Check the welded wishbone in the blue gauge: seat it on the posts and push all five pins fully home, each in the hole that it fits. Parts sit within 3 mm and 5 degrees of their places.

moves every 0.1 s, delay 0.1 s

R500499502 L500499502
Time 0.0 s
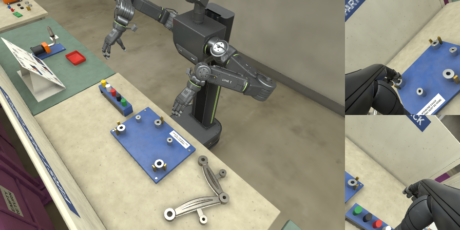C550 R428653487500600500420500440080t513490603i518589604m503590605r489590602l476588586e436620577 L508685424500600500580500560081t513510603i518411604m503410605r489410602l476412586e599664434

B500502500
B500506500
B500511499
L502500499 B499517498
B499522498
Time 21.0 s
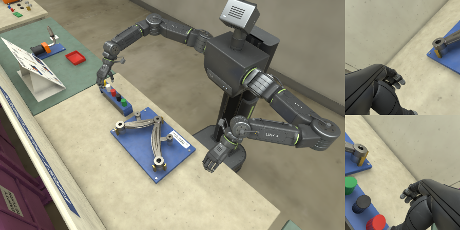C550 R402704493500600499436499423056t513505604i518573605m503574605r490574602l478573592e474652558 L538698359500600500583500556052t513493605i518429606m503428606r490428602l477426592e633661367

R471502548501521500500 L506499495500503500500
R478503537500517500500 L503499498
R485505526500513500500
R490510518
R493515514
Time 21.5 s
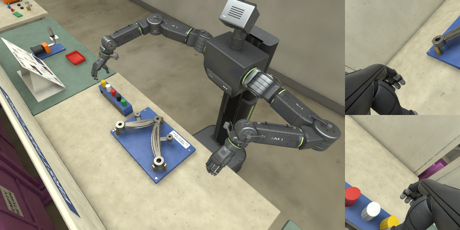C550 R393706508500600499420500440056t513505604i518573605m503574605r490574602l478573592e475654560 L539698357500600500584500554052t513493605i518429606m503428606r490428602l477426592e635663367

R495518509 L501500501
R497518506
R499513503
hold
hold
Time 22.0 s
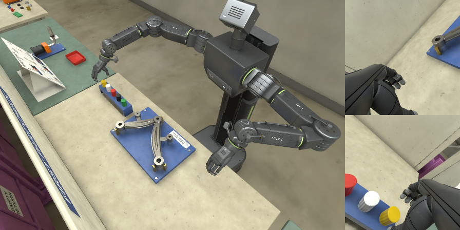C550 R391712510500600499420500440056t513505604i518573605m503574605r490574602l478573592e474657560 L539698357500600500584500554052t513493605i518429606m503428606r490428602l477426592e635663367

hold
R502499500500501500500
hold
R501502500t500506500i500495500m500495500r500496500l499498499
R501507499
R501513499t500505500i500495500m500495500r500495500
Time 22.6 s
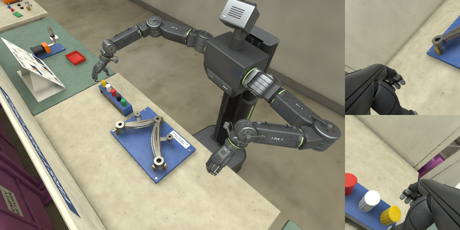C550 R391713510500600499419500441050t513508604i518571605m503571605r490572602l477571592e474657560 L539698357500600500584500554052t513493605i518429606m503428606r490428602l477426592e635663367

R501518499t500505500i500495500m500495500r500495500l500496500
R501519500t500504500i500495500m500495500r500495500l500494500
R501518501t500504500i500495500m500495500r500495500l500494500
R501513501t500504500i500495500m500495500r500495500l500495500
Rt500504500i500495500m500495500r500495500l500495500
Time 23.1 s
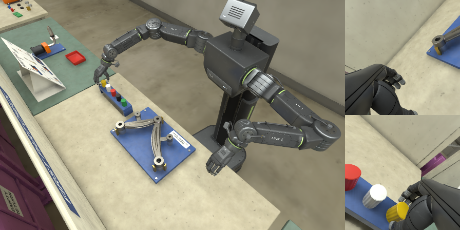C550 R391721510500600499419500441035t513515604i518562605m503562605r490564603l477563592e474660558 L539698357500600500584500554052t513493605i518429606m503428606r490428602l477426592e635663367

Rt500504500i500495500m500495500r500494500l500495500
Rt500504500i500495500m500495500r500494500l500495500
Rt500504500i500495500m500495500r500494500l500495500
R501500500501500500500t500504500i500495500m500495500r500494500l500495500
Rt500504499i499498499m500499499r500495500l500496500
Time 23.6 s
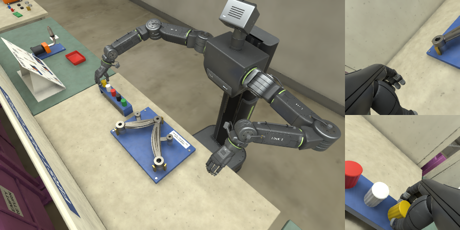C550 R391722510500600500419500441024t513519605i518556606m503556606r490554603l477555592e474660558 L539698357500600500584500554052t513493605i518429606m503428606r490428602l477426592e635663367

Rt501513497i499494498m500498498
Rt502521494i499490497m500495498
Rt502522493i500489497m500494498
R501495500i500487496m500493498r500499500l500499500e501494499
R501487500t501521493m501492498r500498500l500498500
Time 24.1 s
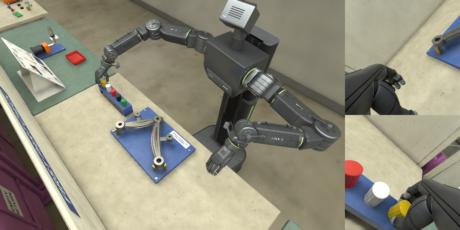C550 R391722510500600500419500441022t513522604i518556605m503557605r490551603l477553592e473660558 L539698357500600500584500554052t513493605i518429606m503428606r490428602l477426592e635662367

R501478500i499486496
R502471501
R502464500
R502459500
R501454500
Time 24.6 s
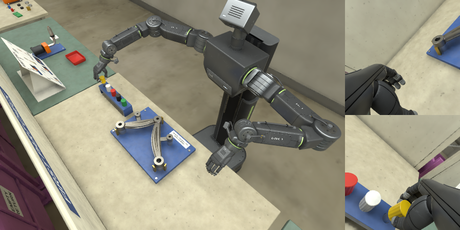C550 R391710510500600500419500441022t513522604i518556606m504557606r490549603l476551592e474655560 L539698357500600500584500554052t513493605i518429606m503428606r490428602l477426592e635662367

R501450500
R501453501
R502462501e501485497
R502474501
R501486500
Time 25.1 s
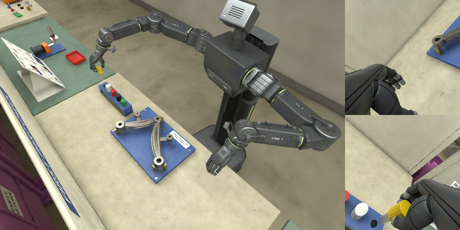C550 R392693510500600500419500441022t513522604i518556606m504557606r490549603l476551592e475649560 L539698357500600500584500554052t513493605i518429606m503428606r490428602l477426592e635662367

R501493500
hold
hold
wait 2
Rt503520494m500491497
R502499500
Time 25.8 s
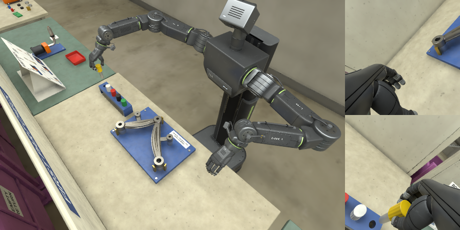C550 R391692510500600500419500441022t513522604i518556606m504557606r490549603l476551592e475649559 L539698357500600500584500554052t513493605i518429606m503428606r490428602l477426592e635662367

hold
hold
R502498500
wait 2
R504496493
R508493485
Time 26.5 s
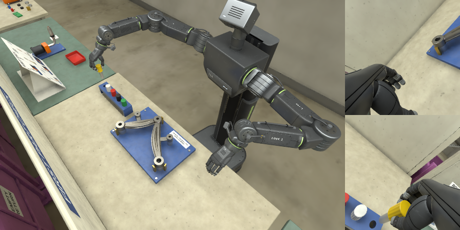C550 R392692509500600500419500441022t514521604i518556605m503556606r490549603l476551592e475649560 L539698357500600500584500554052t513493605i518429606m503428606r490428602l477426592e635662367

R514489471
R520488459
R525490448
R527493443500500501500e495486482
R529495439
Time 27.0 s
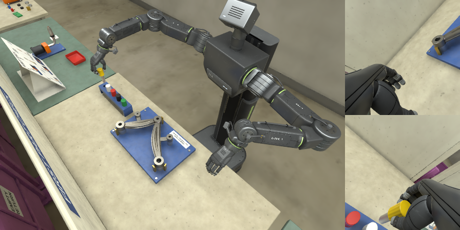C550 R398688495500600500419500441022t514521604i518556605m503556606r490549603l476551592e475646557 L539698357500600500584500554052t513493605i518429606m503428606r490428602l477426592e635662367

R529497439t501521493
R529498438
R529499438499499501500e493487466
R529499438e493486461
R529498438
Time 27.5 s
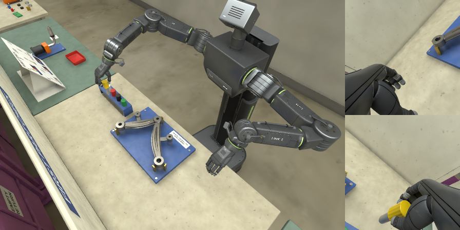C550 R411688466499600500419499441022t513521604i518556605m503556606r490549603l476551592e472639543 L539698357500600500584500554052t513493605i518429606m503428606r490428602l477426592e635663367

R530498438500500501500
R529499439
R528499442e499492452
R526499446e501494454
R522501456e502496460
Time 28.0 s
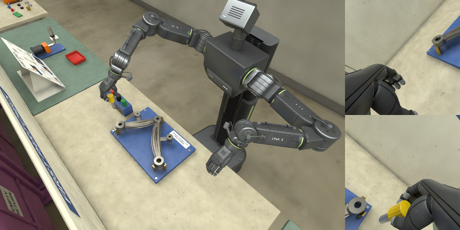C550 R423688440498600501419499441022t513521604i518556605m503556606r490549603l476551592e471635524 L539698357500600500584500554052t513493605i518429606m503428606r490428602l477426592e635662367

R517505466e502500468
R512511477500500501500
R507515485
R504518492
R503518497
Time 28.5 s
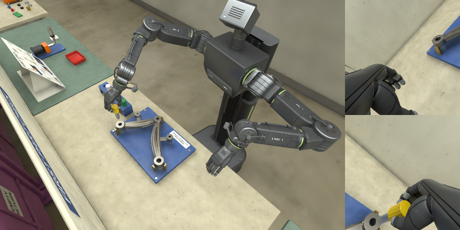C550 R428693429497600501419499441022t513521604i518556605m503556606r490549603l476551592e471636514 L539698357500600500584500554052t513493605i518429606m503428606r490428602l477426592e635663367

R502512500
hold
hold
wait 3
R500499502
R499499502
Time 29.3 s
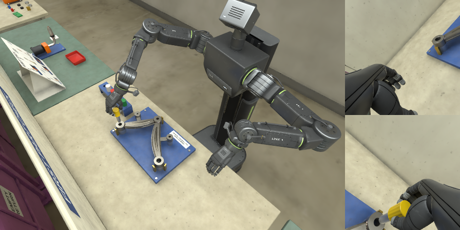C550 R428696429497600501419498441022t513521604i518556605m503556606r490549603l476551592e471638514 L539698357500600500584500554052t513493605i518429606m503428606r490428602l477426592e635663367

hold
R500499502
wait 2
R501504502
R501510502
R501514502
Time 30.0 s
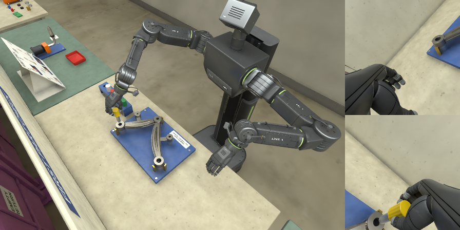C550 R428697429497600501419498441022t513521604i518556605m503556606r490549603l476551592e470639514 L539698357500600500584500554052t513493605i518429606m503428606r490428602l477426592e635663367

R501515501499500500500
R501514501
R501513502
R501512502e499504496
R500513502
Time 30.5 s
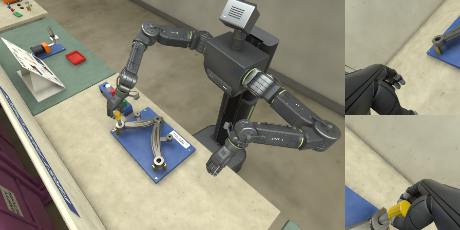C550 R428703429497600500419498441022t513521604i518556605m503556606r490549603l476551592e469641513 L539698357500600500584500554052t513493605i518429606m503428606r490428602l477426592e635663367

R500515501
R501517501
R501518501
R501519502t500521493m501491496
R501518502
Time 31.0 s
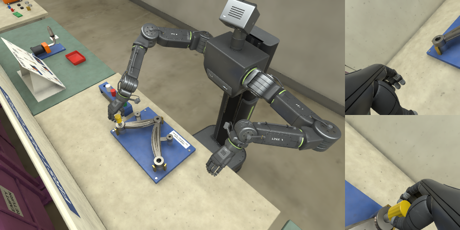C550 R428711429497600500419498441022t513521604i518556605m503556606r490549603l476551592e469645512 L539698357500600500584500554052t513493605i518429606m503428606r490428602l477426592e635663367

R501516501
R501510501
hold
R500501502
hold
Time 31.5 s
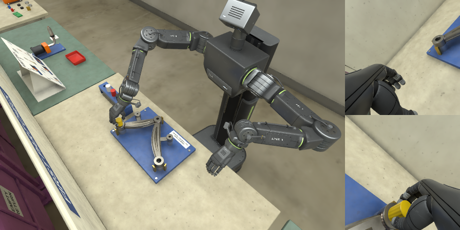C550 R428716429497600500419498441022t512521604i518556605m504556605r490549603l476551592e468647512 L539698357500600500584500554052t513493605i518429606m503428606r490428602l477426592e635663367

Rt503521494
hold
hold
Rt501511497i499493498m500496498
R501500501t499500500i499500500m500500501
Rt500499500i500501500m500501500r500501500l500501500
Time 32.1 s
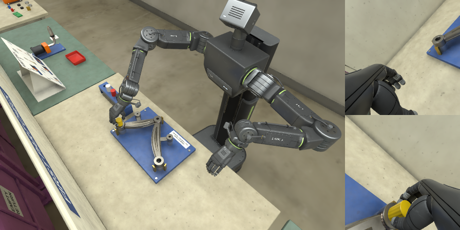C550 R428716429497600500419498441023t512520604i518556606m504557606r490549603l476551592e468647512 L539698357500600500584500554052t513493605i518429606m503428606r490428602l477426592e635663367

Rt500499500i500501500m500501500r500502500l500502500
R500499502t500498500i500502500m500502500r500503500l500503500
R500498502t500498500i500503500m500503500r500504500l500504500
R500491502t500493500i500508500m500508500r500509500l501510500
R501482502t500489500i500512500m500512500r500519500l499517500e502490500
R500468504i500510500l500514500e503483504
